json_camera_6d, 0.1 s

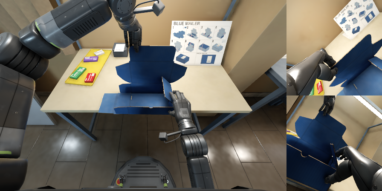R 140 40 551, -11 -15 98, 4 -99 -14, 83, tips 16 -1 126, 19 98 126, 4 97 125, -13 94 121, -27 92 108. L -30 -202 482, -1 64 77, -17 76 -63, 0, tips 17 -46 121, 22 -58 125, 4 -57 125, -13 -55 123, -28 -55 109. Base. Head 0 49. Camera 1336, 0 -60 -80
{"right": {"position": [0.140, 0.040, 0.551], "rotation": [-0.993, -0.022, -0.118, 0.039, -0.989, -0.142], "gripper": 0.083, "thumb": [0.016, -0.001, 0.126], "index": [0.019, 0.098, 0.126], "middle": [0.004, 0.097, 0.125], "ring": [-0.013, 0.094, 0.121], "little": [-0.027, 0.092, 0.108]}, "left": {"position": [-0.030, -0.202, 0.482], "rotation": [0.985, 0.138, -0.107, -0.174, 0.756, -0.630], "gripper": 0.000, "thumb": [0.017, -0.046, 0.121], "index": [0.022, -0.058, 0.125], "middle": [0.004, -0.057, 0.125], "ring": [-0.013, -0.055, 0.123], "little": [-0.028, -0.055, 0.109]}, "base": [0.000, 0.000, 0.000], "head": [0.001, 0.851]}

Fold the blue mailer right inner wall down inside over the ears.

{"right": {"position": [0.137, 0.042, 0.556], "rotation": [-1.000, -0.005, 0.024, 0.004, -0.998, -0.055], "gripper": 0.079, "thumb": [0.015, 0.002, 0.126], "index": [0.021, 0.096, 0.126], "middle": [0.004, 0.096, 0.125], "ring": [-0.013, 0.095, 0.122], "little": [-0.028, 0.096, 0.106]}, "left": {"position": [-0.029, -0.197, 0.487], "rotation": [0.983, 0.143, -0.115, -0.184, 0.750, -0.635], "gripper": 0.000, "thumb": [0.018, -0.064, 0.112], "index": [0.020, -0.041, 0.118], "middle": [0.004, -0.055, 0.124], "ring": [-0.012, -0.054, 0.122], "little": [-0.028, -0.055, 0.109]}, "base": [0.000, 0.000, 0.000], "head": [0.000, 0.851]}
